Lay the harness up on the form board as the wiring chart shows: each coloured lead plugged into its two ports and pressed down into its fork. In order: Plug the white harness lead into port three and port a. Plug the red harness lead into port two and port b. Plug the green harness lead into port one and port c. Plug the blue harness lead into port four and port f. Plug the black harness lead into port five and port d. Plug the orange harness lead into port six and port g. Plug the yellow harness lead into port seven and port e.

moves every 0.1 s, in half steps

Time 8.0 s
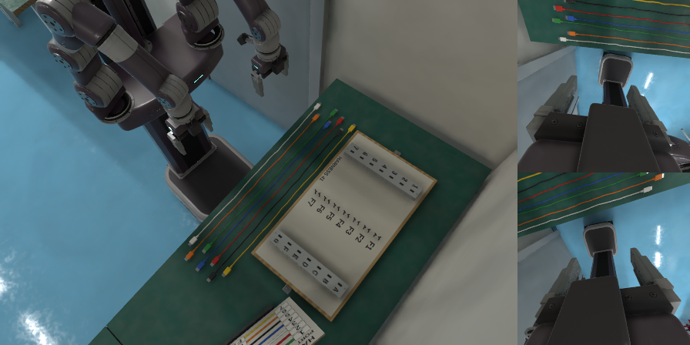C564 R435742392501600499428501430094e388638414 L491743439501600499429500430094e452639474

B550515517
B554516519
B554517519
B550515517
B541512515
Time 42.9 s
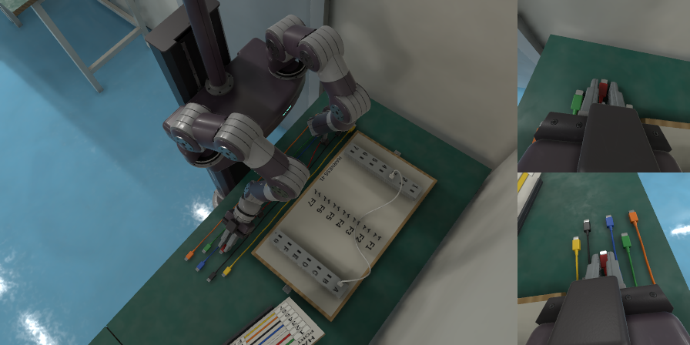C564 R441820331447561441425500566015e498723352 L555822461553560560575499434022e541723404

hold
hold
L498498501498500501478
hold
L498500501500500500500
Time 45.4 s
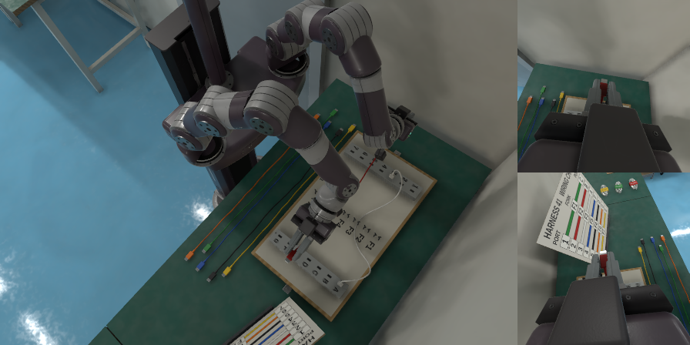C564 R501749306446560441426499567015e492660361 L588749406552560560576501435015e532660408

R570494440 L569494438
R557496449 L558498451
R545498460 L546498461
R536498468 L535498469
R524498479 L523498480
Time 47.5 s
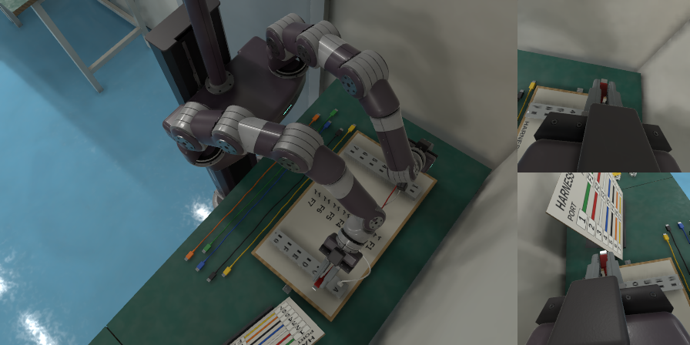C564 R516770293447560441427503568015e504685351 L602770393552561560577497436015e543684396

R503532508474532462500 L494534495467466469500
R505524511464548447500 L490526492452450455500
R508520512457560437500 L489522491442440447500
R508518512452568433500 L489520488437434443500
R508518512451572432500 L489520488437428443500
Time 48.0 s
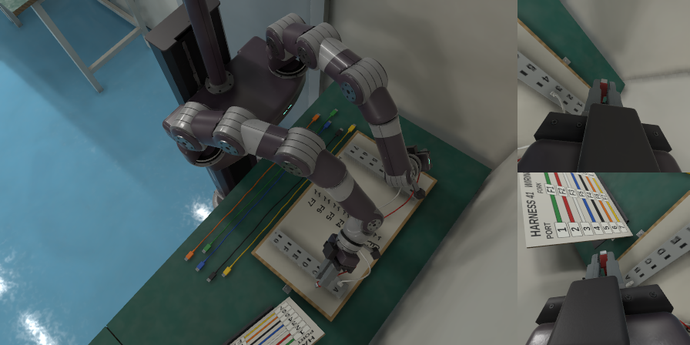C564 R518777296450565443480555581015e505689351 L600778390550566556583444492015e544689395

R508518512453574431500 L488522489437426443500
R508522512454574432500 L489524491438426445500
R507526510454576432500 L490526492441424446500
R505530511455578434500 L490528492441422446500
R505532511456580436500 L490532492441420448500
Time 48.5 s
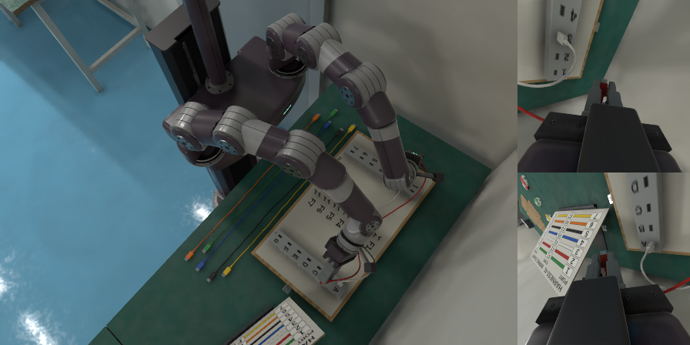C564 R520785298455572447569566531015e505692351 L598786387547572552521434572015e544692395

R507534510457582437500 L490534492442420450500
R507534510460580438500 L492534491445420451500
R508536512462578441500 L490536492446420452500
R506538513466574446500 L490540492449424457500
R506538513475560459500 L489538491461442468500
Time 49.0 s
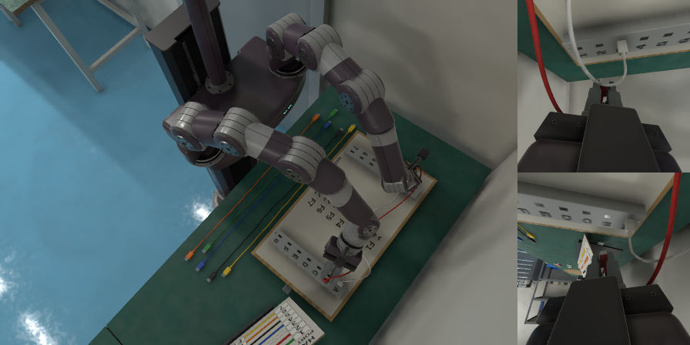C564 R523795301460578452586514451015e506698351 L596796384542578546439487578015e544699395

R509536513484540472500 L488534489475462481500
R510532515490520485500 L487532487486480490500
R510528518 L485528488495492496500
R509518513 L487518492
R504508507 L492508496
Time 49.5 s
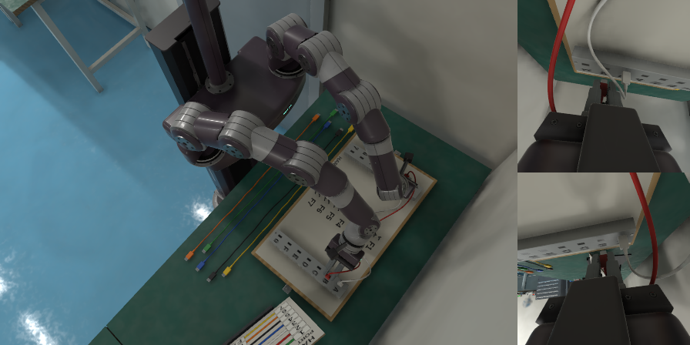C564 R526804304461579453576499435015e508706352 L593805381541579545424502565015e543706393

hold
hold
L498498501
R498498501500502500500
hold
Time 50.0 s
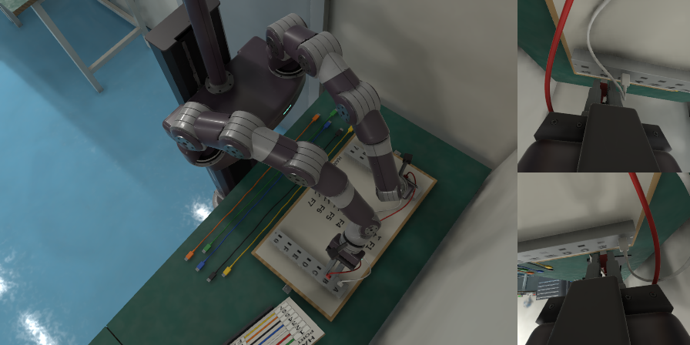C564 R526804305460579454575499434015e508707352 L592805381541579545424502565015e543707393

hold
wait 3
R499500503 L497500499
R502502506 L496502498
R503504508499500498500 L494504495499500498500
R503506508 L494506495
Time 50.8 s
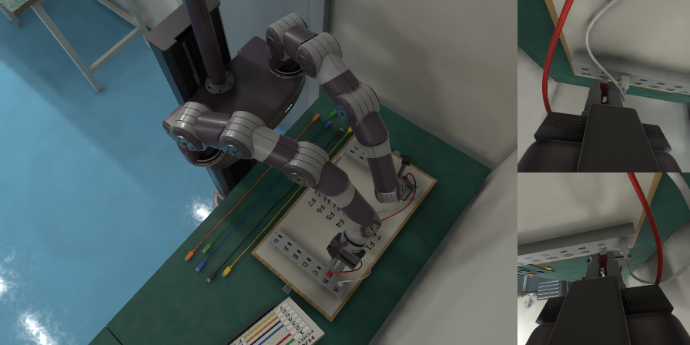C564 R527805306461579453575498434015e508707353 L592806380541579545424503565015e542708392

R501506509 L494506495499498498500
R502506506 L495506496
R501508504 L497506499
R499508503 L498508501
R498508501 L498508501
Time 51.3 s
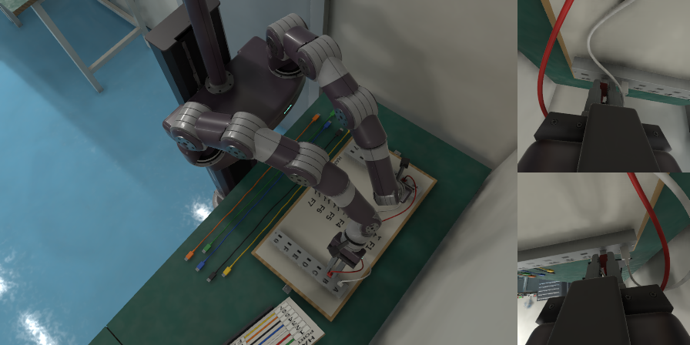C564 R527808307461579453575498434015e509710354 L591809379541579545424503565015e542710391

R497508499 L498508501
R498510501 L498510501
R498512501 L498512501
R498516501 L498514501
R497518502 L498518501
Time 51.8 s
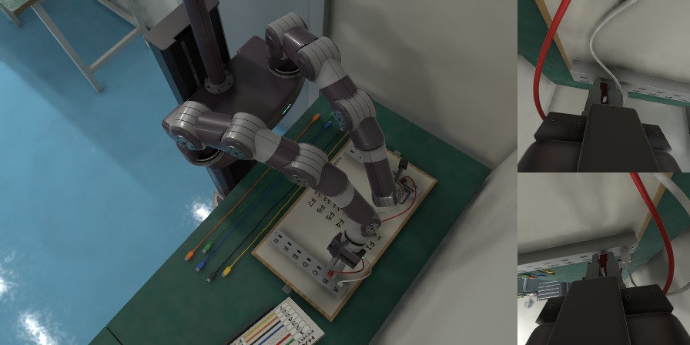C564 R527809307460578452575498434015e509713354 L591810379542578545424504565015e541713391

R497522502503500498500 L498520501
R497520502 L498520501
hold
hold
R498514501 L498510501
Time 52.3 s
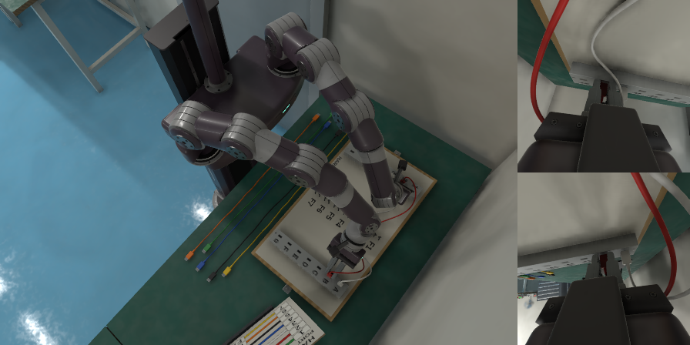C564 R527810307460578452575497434015e509714354 L591811379543578546424504565015e541715391

R498508501 L498506501
R497504502 L498500501
R497502502
hold
hold
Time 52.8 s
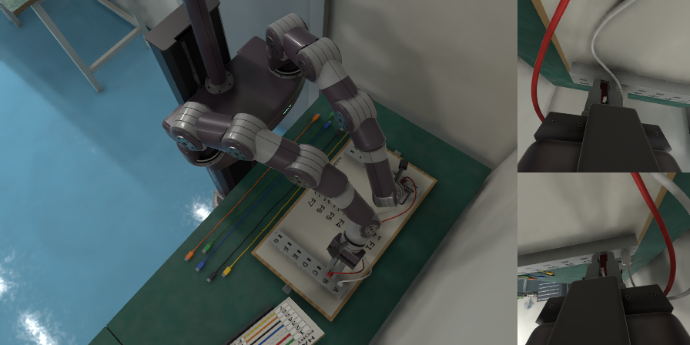C564 R527810307461579453575498434015e509713354 L591811379542579545424503565015e542714391

R498498501500500500500 L498498501500500500500
hold
hold
hold
R498498501500500500510 L498498501500500500510
R498498501500500500507 L498498501500500500507
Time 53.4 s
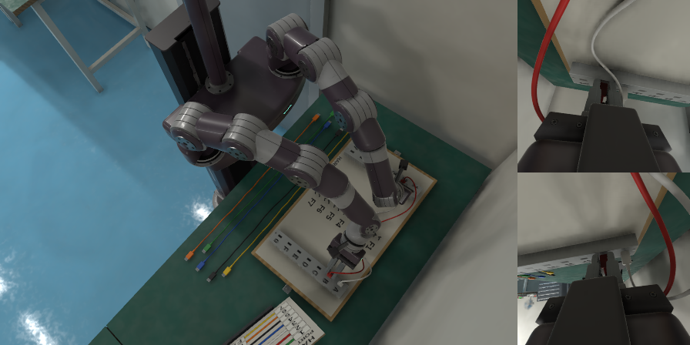C564 R527810307461579453575498434017e509712354 L591811379541579545424503565020e542713391

hold
hold
R498498504
R502492506502500496500 L493490497495500503500
R506484513507500493500 L487482492490500507500
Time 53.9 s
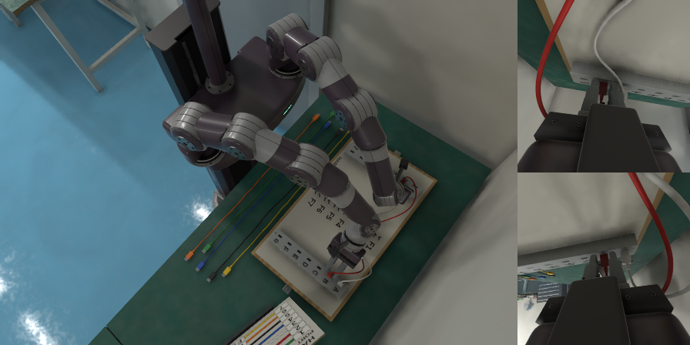C564 R528809307462580454575498434022e509711354 L590810378540581543424503565022e542712391

R510470522514500488500 L478470486488500511500
R515458529517500486500 L473458482486500515500
R508440526514502488500 L475440488486500512500
R499424520510502493500 L480426499491500508500
R493420514 L484420508
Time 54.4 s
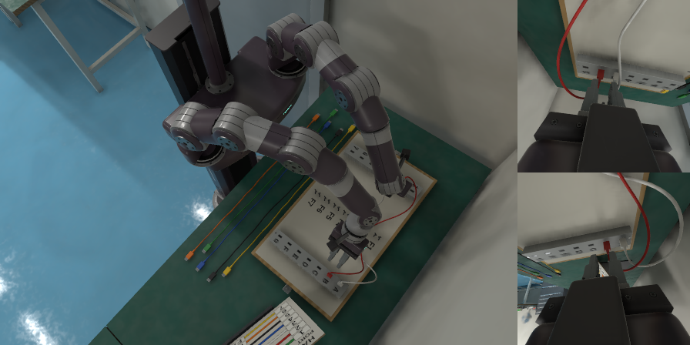C564 R530794313470588464575498434022e506694354 L585795375533588534424503565022e540694394

R484424508501500502500 L490424517
R467436498495500506500 L496436534508498494500
R454450490488500511500 L505450547514498488500
R457464486486500512500 L508464543514500488500
R466476489490502510500 L506476534512500492500
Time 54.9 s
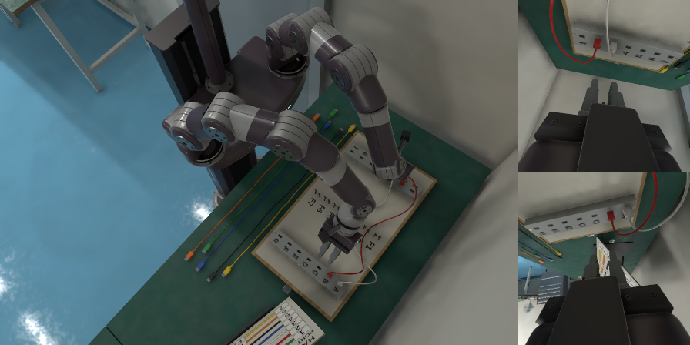C564 R521780312465583457575498434022e501680356 L585781384538583540424504565022e538681399

R481488494495502506500 L505488521
R493494497 L501494509
L499498503502500499500
hold
B499500500
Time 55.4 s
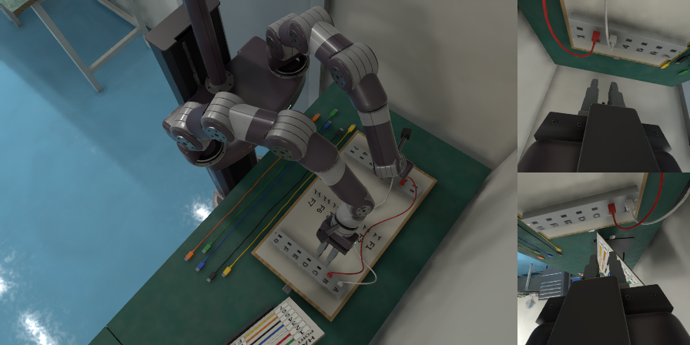C564 R520779311463582456575498434022e501680356 L586780386539582542424503565022e538680399

B490500500
L497498502 B476500500
B464499500
B462499500
B470500500
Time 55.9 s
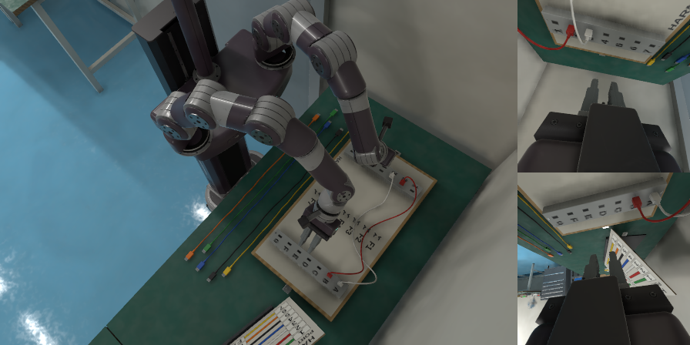C564 R507778322464582456575497434022e490679365 L573779397540582542424504565022e527679408

B485500500
hold
hold
hold
hold
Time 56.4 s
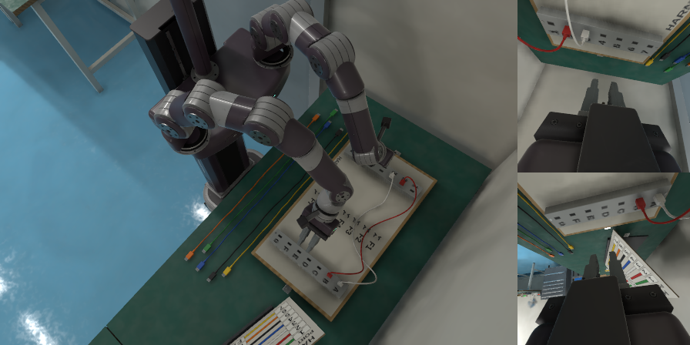C564 R507780321463582456575499434022e488680367 L574781396539582543424502565022e525681410

R490492510
hold
hold
hold
hold
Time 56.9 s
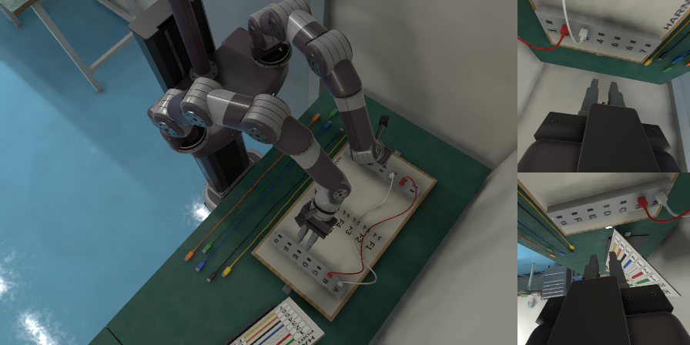C564 R507780322463582456575498434022e488680368 L573780397539582542424503565022e524680410

R491498508502494503500 L493498507504506502500
R481496515504484509500 L484496516509516506500
R467496522512468521500 L474496525519532514500
R454496529520452533500 L464496536530548523500
R436496534526436542500 L456498549539562532500
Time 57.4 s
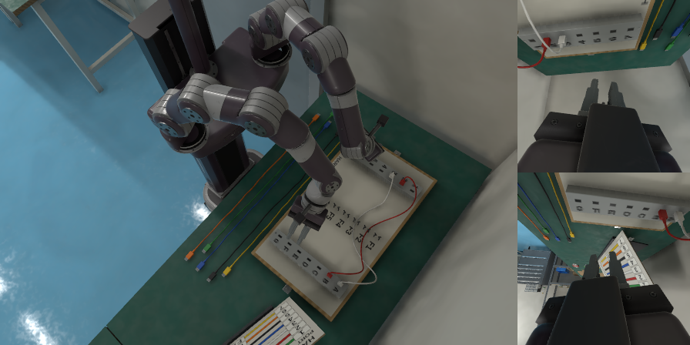C564 R499779327461580454589521460022e486677370 L566780403542579545448480583022e522678411

R420496535529428550500 L450496561546572539500
R406496532532426554500 L447496572550574541500
R398496528535426556500 L450496575550574541500
R395498523535428556500 L450498575553572542500
R394504522537430557500 L450502575554572543500
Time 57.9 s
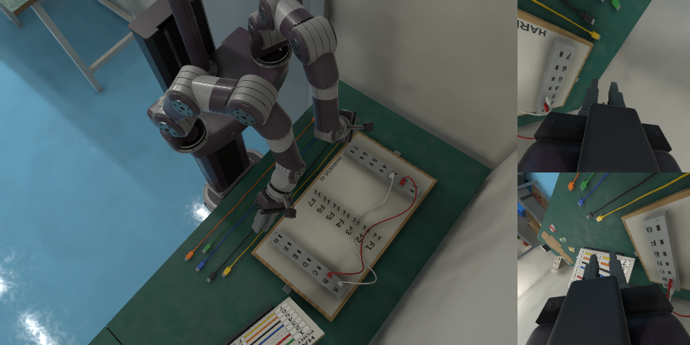C564 R472779335456574448567565536022e481670373 L552780423546573550526435571022e516672413

R394512522537432557500 L451512577552568544500
R395520523538432559500 L451520577553566546500
R395530523538434559500 L451530577556566547500
R395538520539434561500 L452538576556566547500
R405542514539436561500 L461544567555564549500
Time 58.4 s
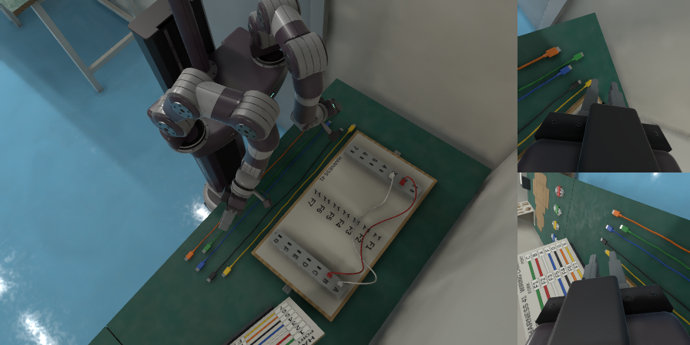C564 R444787340451567444488559580022e482679369 L539788444550566556580441499022e511679408

R415546507542438561500 L468546560556562551500
R432544500542440561500 L478544546555560549500
R451540495539444558500 L488540532553556549500
R471532493531454546500 L496530519543544541500
R486522493525466534500 L501522512530532530500
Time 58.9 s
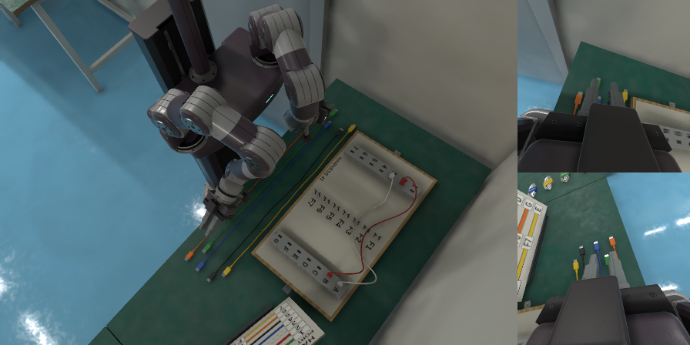C564 R429799339447561440429507570022e484700360 L536799453552561560579493439022e510697401

R495512496515482519500 L502514506516518516500
R497504499504494507500 L501506502506508505500
R498500501 L498500501501502502500
R498500501500500500500
hold
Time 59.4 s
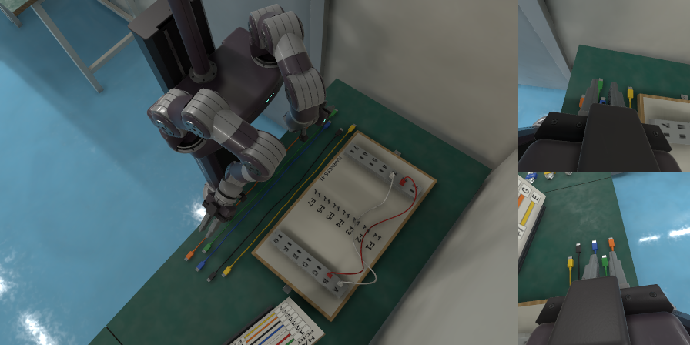C564 R429800339447560440425500566022e484703358 L536801454553560560575500434022e511700400

hold
R498512497 L506514508
R493530490 L512532518
R492548484500502500500 L518550526
R491558480 L520560530
